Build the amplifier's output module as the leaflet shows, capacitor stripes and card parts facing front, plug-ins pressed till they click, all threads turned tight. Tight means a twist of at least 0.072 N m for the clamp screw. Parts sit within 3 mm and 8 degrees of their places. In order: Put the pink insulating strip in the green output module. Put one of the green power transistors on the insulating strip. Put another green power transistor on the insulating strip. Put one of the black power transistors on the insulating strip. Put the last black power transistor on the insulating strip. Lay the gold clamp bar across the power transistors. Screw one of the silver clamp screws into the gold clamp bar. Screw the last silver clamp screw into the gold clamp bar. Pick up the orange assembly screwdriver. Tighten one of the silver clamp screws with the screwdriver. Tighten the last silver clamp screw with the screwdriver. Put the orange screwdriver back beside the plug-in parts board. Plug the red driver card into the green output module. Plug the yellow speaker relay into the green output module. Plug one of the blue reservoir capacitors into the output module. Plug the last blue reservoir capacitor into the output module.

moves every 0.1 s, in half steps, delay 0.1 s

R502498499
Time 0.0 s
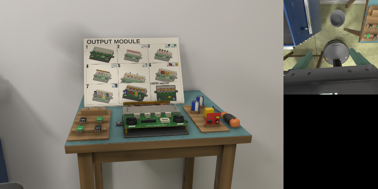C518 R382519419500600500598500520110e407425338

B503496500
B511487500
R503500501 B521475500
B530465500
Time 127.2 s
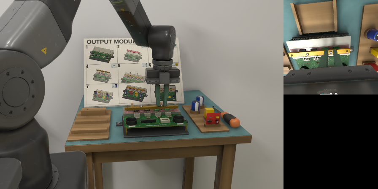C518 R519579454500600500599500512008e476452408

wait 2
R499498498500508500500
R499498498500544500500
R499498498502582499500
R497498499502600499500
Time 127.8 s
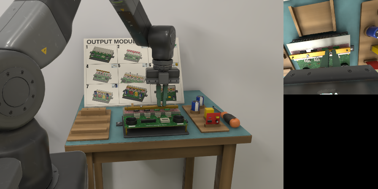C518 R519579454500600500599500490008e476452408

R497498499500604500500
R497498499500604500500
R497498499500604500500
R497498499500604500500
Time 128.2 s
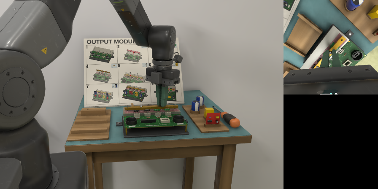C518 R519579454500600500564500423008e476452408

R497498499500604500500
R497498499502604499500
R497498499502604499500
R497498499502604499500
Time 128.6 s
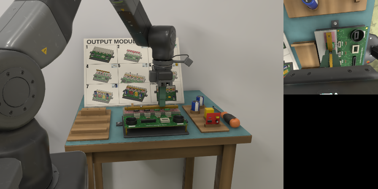C518 R519579454500600500492500400008e476452408

R497498499500606500500
R498498501500606500500
R498498501502604499500
R498498501502604499500
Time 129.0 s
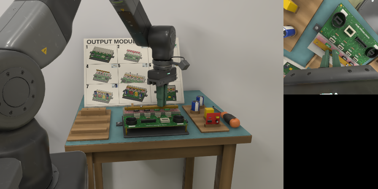C518 R519579454500600499418500442008e476452408

R498498501502604499500
R498498501502604499500
R498498501502598499500
R497498499500562500500
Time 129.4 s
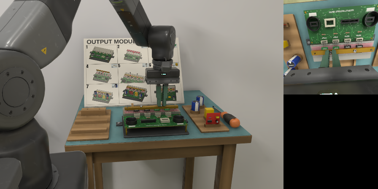C518 R519579454500600500400500505008e476452408

R497498499500524500500
hold
hold
R496498497500498500530
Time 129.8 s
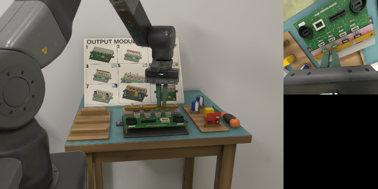C518 R519579454500600500403500524008e476452408

hold
hold
R499498498
hold
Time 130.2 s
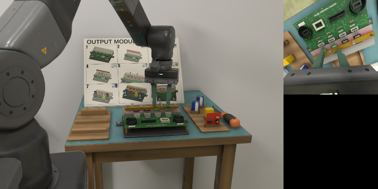C518 R518579454500600500403500524038e476452408

hold
R499496498
R503484496502500499500
R514470496506498499500
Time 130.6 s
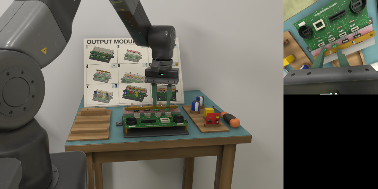C518 R519577454500600501403500523038e476451408

R548470493522494496500
R582478490539488493500
R605486488549484492500
R613490487556482491500
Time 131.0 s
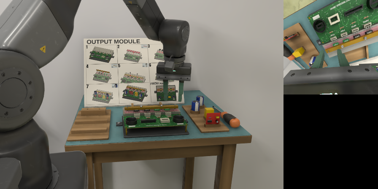C518 R534573453503597525401499516038e484448399

R615492486557482493500
R613492487557482493500
R611494487557480495500
R610498486558480497500
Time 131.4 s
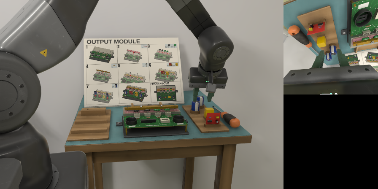C518 R559572450501579562400499502038e504454387

R601512485557482500500
R584528487552484502500
R554538492537488503500
R522536496521492501500
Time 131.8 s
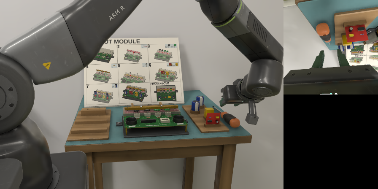C518 R578577448493553585400500491038e526472379

R503520501
hold
R497500499
hold
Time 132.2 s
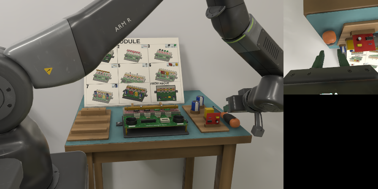C518 R578580448491550586401500490038e529476379

hold
hold
R497508499
R496518497
R496528497
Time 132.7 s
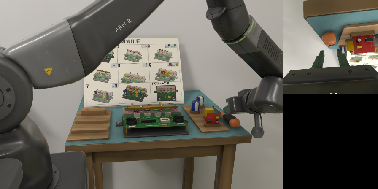C518 R578582448491550586401500490038e529477379

R499532498
R500530500
R498526501
hold
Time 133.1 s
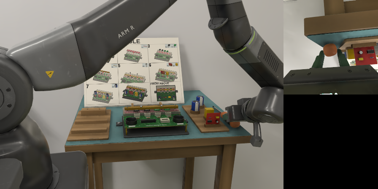C518 R578589448491550586401500490038e532482380

R497502499
hold
hold
R500498500500500500462
hold
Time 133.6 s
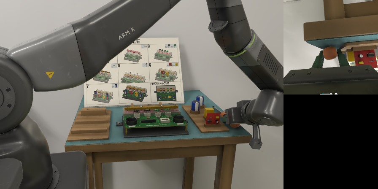C518 R578589447491550586401500490038e532482380

hold
R497500499
hold
hold
R497496499
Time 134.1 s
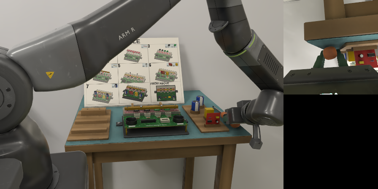C518 R578589447491550586401500490033e532482380

R497482499
R500460500497498499500
R512432501488484497500
R521412501476468496500
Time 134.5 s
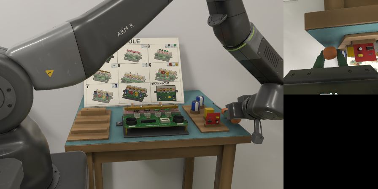C518 R580579448485555582402500482033e529477380

R522400505466456489500
R517396512459446484500
R502394523455438479500
R488400530453434471500
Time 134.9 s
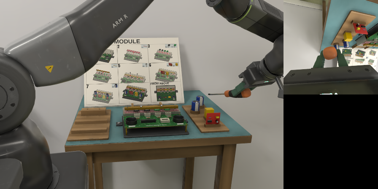C518 R583560450467576556414501448033e523474387

R465410539456430463500
R445420543461430459500
R427434541468432455500
R413444536474434455500
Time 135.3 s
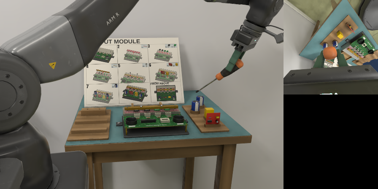C518 R573544459476596515450501413033e509469401

R402454526481438456500
R396462518486440456500
R394470506493444457500
R393474497497446457500
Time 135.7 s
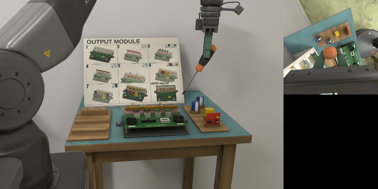C518 R551536463506600500493501400033e484450401

R392480487501448460500
R392484478504450463500
R397492469508454465500
R406502465510460469500
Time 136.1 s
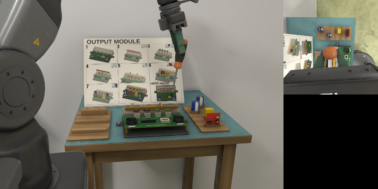C518 R529533459533594511530500405033e463433387

R433514470507472481500
R459520479503486492500
R483516488501494497500
hold
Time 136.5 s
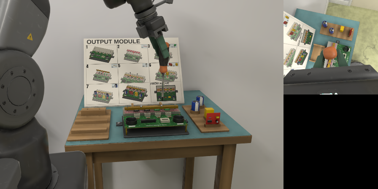C518 R519536454540590519544500410033e457430380

hold
hold
R499506498
R499512498
R499514498
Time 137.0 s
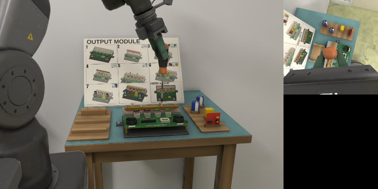C518 R519538454540590519544500410033e457430381

R497510499
R497510499
R499510498502504499500
R499510498502516499500
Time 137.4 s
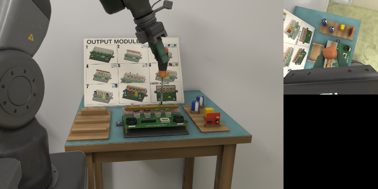C518 R519539454540590519543500410033e457430382

R500510500500530500500
R500510500501536502500
R502510499501538502500
R501508497503538501500
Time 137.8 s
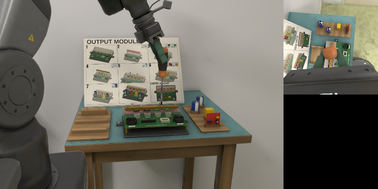C518 R519539454543590510523500403033e457432386

R499508498502538499500
R499508498502540499500
R500508500501540502500
R500508500503540501500
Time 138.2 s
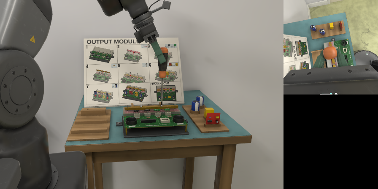C518 R519540454544590497495500400033e458435391

R499508498502540499500
R499508498502538499500
R501508497503538501500
R501508497503540501500
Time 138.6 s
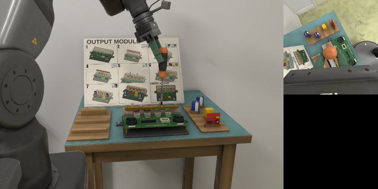C518 R519540454542590485468499405033e459437396

R499508498502542499500
R499508498502540499500
R499508498504538498500
R499508498504526498500
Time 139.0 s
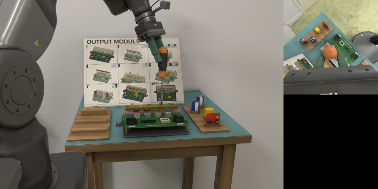C518 R519540454536590474443499418033e461441401

hold
R501508497
R501508497503502501500
hold
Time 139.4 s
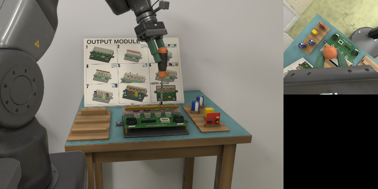C518 R518540454535589472437500422033e461441401

hold
R499496498502496499500
R499486498502492499500
R499474498503492501500
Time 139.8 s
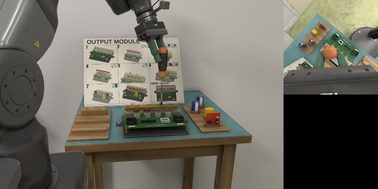C518 R519540454535589472439500421033e461441400

R496468497
R480478494500490500500
R460486495499480498500
R446490492500472500500
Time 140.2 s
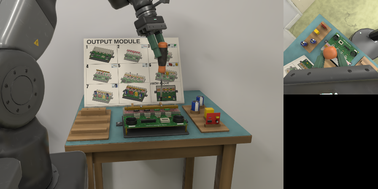C518 R516535454537590476445500417033e457437396

R442496490500470500500
R445500491500472500500
R453502494500476500500
R467508496500482500500
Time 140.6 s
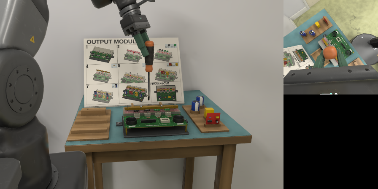C518 R504534453541590484463500407033e451433389

R480512496501490502500
R490508498501496502500
hold
hold
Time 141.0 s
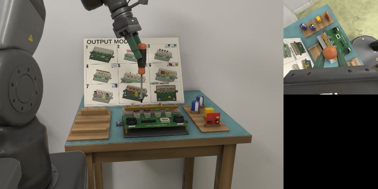C518 R501536452542590487470500405033e450432389

hold
R500506496499504498500
R500514496499506498500
R499514498
R499510498500502500500
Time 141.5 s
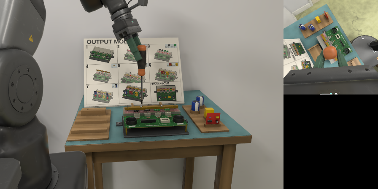C518 R501538452542590486467500405033e450433391

R499510498
R499510498502504499500
R499510498502516499500
R499510498502530499500
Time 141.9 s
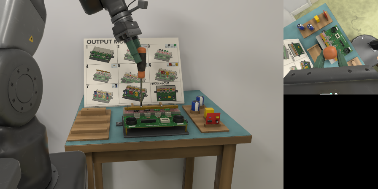C518 R501539452542590484465500406033e451434392

R502510499500536500500
R501510497502538499500
R501510497502538499500
R501510497502538499500
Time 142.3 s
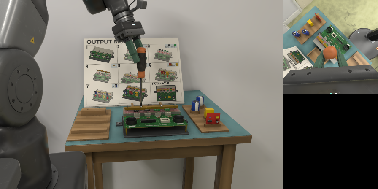C518 R501540452536589474441500419033e452437397

R501508497503538501500
R501508497502538499500
R499508498502540499500
R499508498502540499500
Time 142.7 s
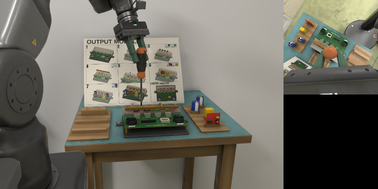C518 R501540452528589465422500438033e455440401

R501508497502540499500
R501508497502540499500
R498508496502540499500
R498508496502540499500
